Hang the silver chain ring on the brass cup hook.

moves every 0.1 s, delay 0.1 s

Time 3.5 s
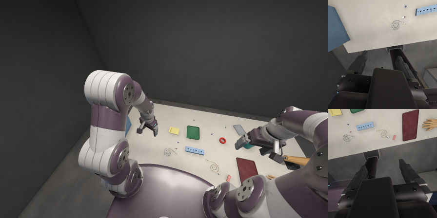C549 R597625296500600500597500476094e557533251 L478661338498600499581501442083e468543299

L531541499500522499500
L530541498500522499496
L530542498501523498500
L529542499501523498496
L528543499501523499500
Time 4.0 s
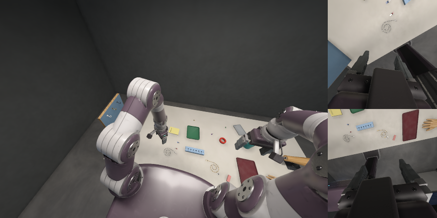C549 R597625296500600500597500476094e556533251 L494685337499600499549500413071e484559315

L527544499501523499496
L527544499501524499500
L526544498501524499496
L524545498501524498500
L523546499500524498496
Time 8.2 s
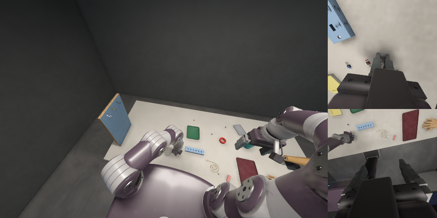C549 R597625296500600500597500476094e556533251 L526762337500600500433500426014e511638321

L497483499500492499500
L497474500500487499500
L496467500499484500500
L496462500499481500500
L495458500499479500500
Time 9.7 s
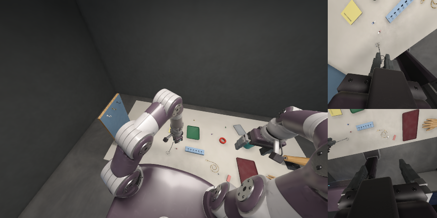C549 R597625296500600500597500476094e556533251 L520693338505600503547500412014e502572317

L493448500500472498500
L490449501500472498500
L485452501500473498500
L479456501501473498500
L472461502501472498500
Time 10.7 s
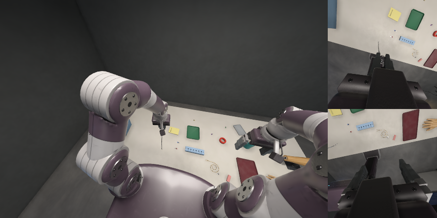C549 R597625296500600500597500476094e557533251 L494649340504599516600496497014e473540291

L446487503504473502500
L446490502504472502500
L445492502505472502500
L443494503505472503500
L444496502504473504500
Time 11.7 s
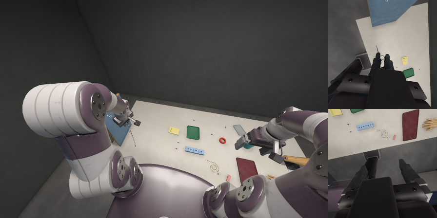C549 R597625296500600500597500476094e557533251 L438642342479595524558492581014e459537280

L471497500502486502500
L480497500501490502500
L489498500501495502500
hold
hold
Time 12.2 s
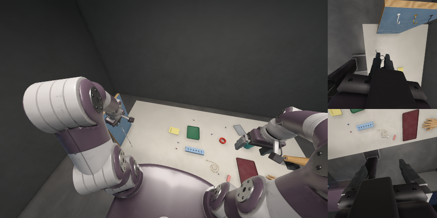C549 R597625296500600500597500476094e557533251 L427642342472594522542491590014e457537282

hold
hold
hold
hold
hold
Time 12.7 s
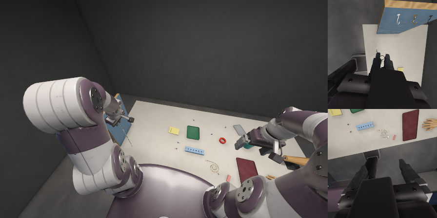C549 R597625296500600500597500476094e557533251 L427641342472593522542491590014e457537282

hold
hold
hold
hold
hold
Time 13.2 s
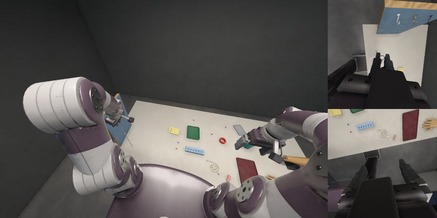C549 R597625296500600500597500476094e557533251 L427641342472593522542491590014e457537282

hold
hold
hold
hold
hold
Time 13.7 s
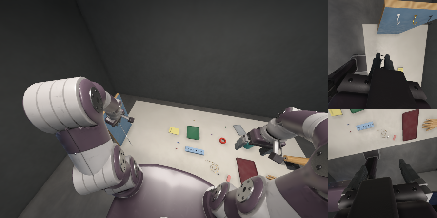C549 R597625296500600500597500476094e557533251 L427641342472593522542491590014e457537282

hold
hold
hold
hold
hold
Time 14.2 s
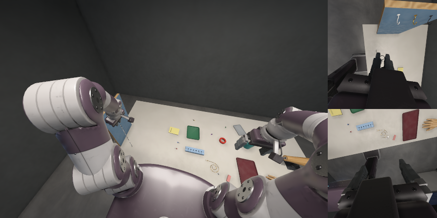C549 R597625296500600500597500476094e557533251 L427641342472593522542491590014e457537282

hold
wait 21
L495501505500499499500
L491502512500499498500
L487504517500499498500
L484505521500499497500
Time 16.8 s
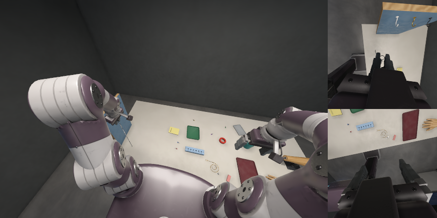C549 R597625296500600501597500476094e557533252 L424642345474594522541491591014e456537286

L482506523500499497500
L481506523501499497500
L482505522501499497500
L484504520500499498500
L487503516500499498500
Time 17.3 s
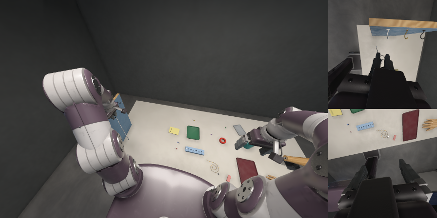C549 R597625296500600500597500476094e557533251 L414646357480596521539488592014e448542298

L491502512
L496501506
L499499500501500500500
hold
hold
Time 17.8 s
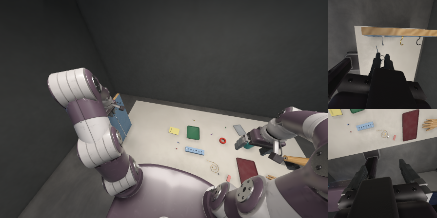C549 R597625296500600500597500476094e557533251 L411647362482596521538487592014e445545303

hold
hold
hold
L501499499
hold
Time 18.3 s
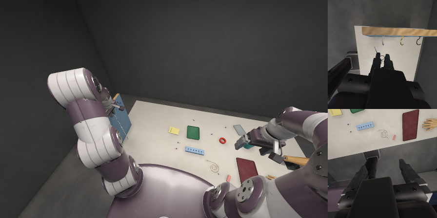C549 R597625296500600500597500476094e557533251 L411647362482596521538487592014e445544303

hold
hold
hold
hold
hold
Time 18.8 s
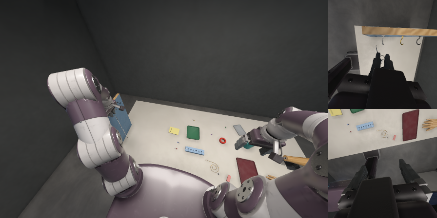C549 R597625296500600500597500476094e557533251 L411647362482596521538487592014e445544303

hold
hold
hold
hold
hold
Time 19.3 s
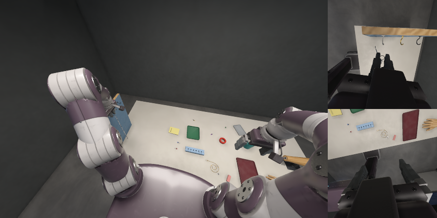C549 R597625296500600500597500476094e557533251 L411647362482596521538487592014e445544303

hold
L499499506
L498499513
L497500519500499500500
L496500523
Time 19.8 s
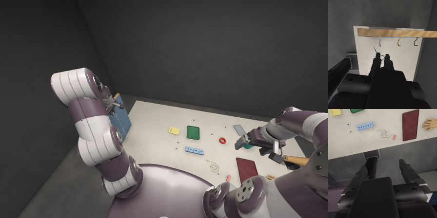C549 R597625296500600500597500476094e557533251 L410647366482596521538488592014e444545306

L495499523
L495498521
L497498518
L498499514
L499499507
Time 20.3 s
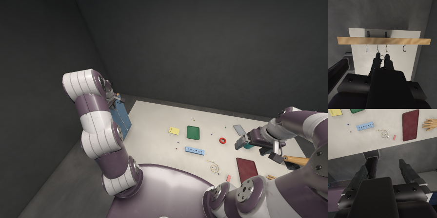C549 R597625296500600500597500476094e557533251 L408648378481596520537488592014e442551313

hold
hold
hold
hold
hold
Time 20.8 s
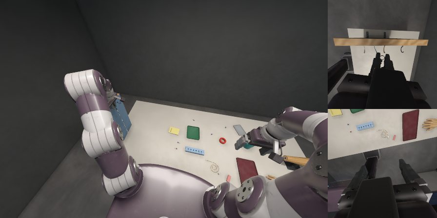C549 R597625296500600500597500476094e557533251 L407647379481596521537488592014e442552315

hold
hold
hold
hold
hold
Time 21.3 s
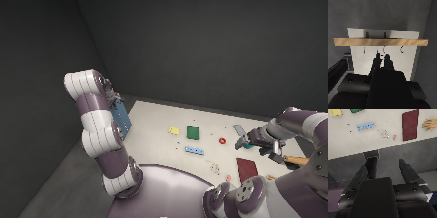C549 R597625296500600500597500476094e557533251 L407648379481596520537488592014e442552315

hold
hold
hold
hold
hold
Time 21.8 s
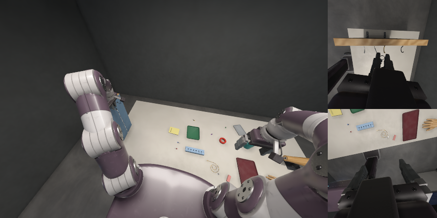C549 R597625296500600500597500476094e557533251 L407648379481596520537488592014e442552315

hold
hold
hold
hold
hold
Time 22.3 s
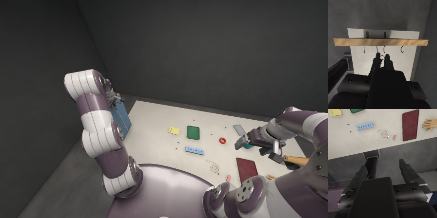C549 R597625296500600500597500476094e557533251 L407647379481596520537488592014e442552315

hold
hold
hold
hold
hold
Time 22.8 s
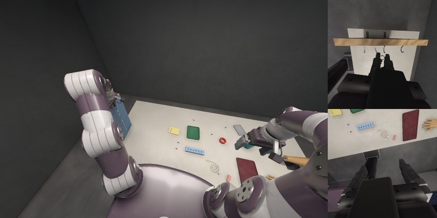C549 R597625296500600500597500476094e557533251 L407648379481596520537488592014e442552315

hold
hold
hold
hold
hold
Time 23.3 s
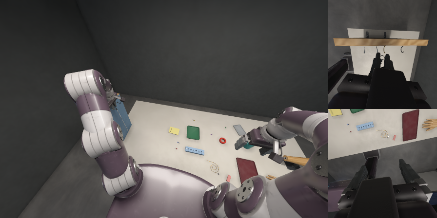C549 R597625296500600500597500476094e557533251 L407648379481596520537488592014e442552315

hold
hold
hold
hold
hold
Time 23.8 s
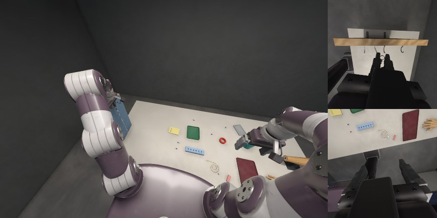C549 R597625296500600500597500476094e557533251 L407648379481596520537488592014e442552315

hold
hold
hold
hold
L500500499
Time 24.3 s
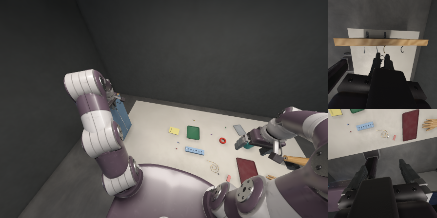C549 R597625296500600500597500476094e557533251 L407648379481596520537488592014e442552315

L500504502500499500500
L500508505
L500510507
L500511507501500500500
L500509504
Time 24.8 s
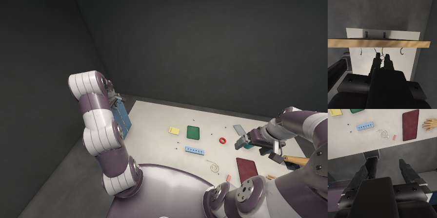C549 R597625296500600500597500476094e557533251 L407652382481596520536488592014e441554318

L500507501
L500505499
L501505498
L501504498
L501504499
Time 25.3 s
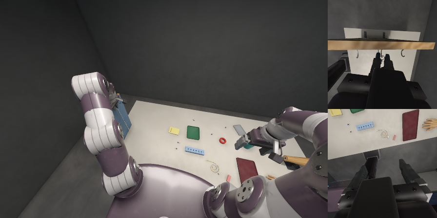C549 R597625296500600500597500476094e557533251 L407656383481596521536487592014e440557320

L502504499
L502503498501499502500
L501502498502499506500
L500502498504499510500
L501502498505498513500
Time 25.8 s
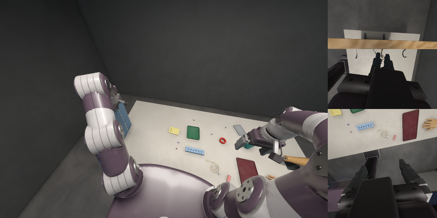C549 R597625296500600500597500476094e557533251 L408659383475594522536488593014e441558321

L501501498506497515500
L501501499507498517500
L500501499507498517500
L499501499507497517500
L498501500507497517500
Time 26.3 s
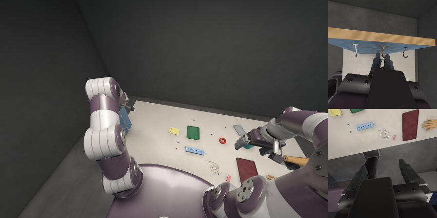C549 R597625296500600500597500476094e557533251 L407660383448580531536488593014e449561320

L498501500507498516500e512516504
L499500499506498514500
L499499499504499509500
hold
hold
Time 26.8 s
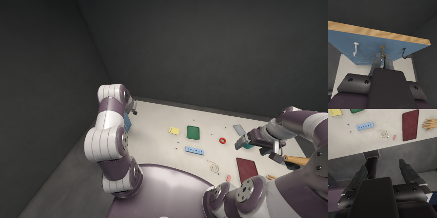C549 R597625296500600500597500476094e557533251 L407660383430562536536487592014e454568321

hold
hold
hold
hold
hold
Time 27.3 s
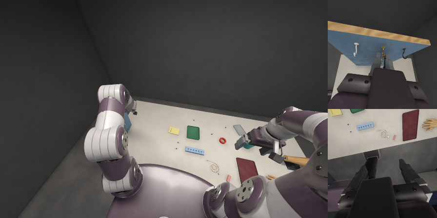C549 R597625296500600500597500476094e557533251 L407660383430562536536487592014e454568321

hold
L500499499
hold
hold
hold
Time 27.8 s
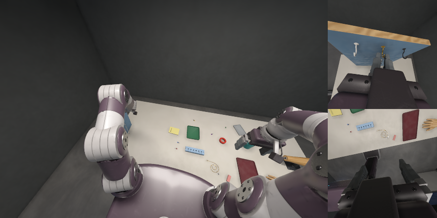C549 R597625296500600500597500476094e557533251 L407660383430562536536487592014e454568321

hold
hold
hold
hold
hold
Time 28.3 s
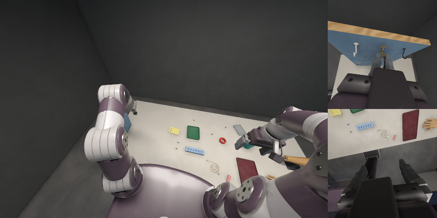C549 R597625296500600500597500476094e557533251 L407660383430562536536487592014e454568321

hold
hold
hold
hold
hold
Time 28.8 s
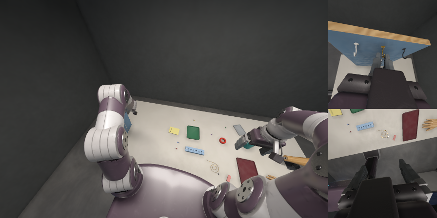C549 R597625296500600500597500476094e557533251 L407660383430562536536487592014e454568321

hold
hold
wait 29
L500499499500500500526
hold
hold
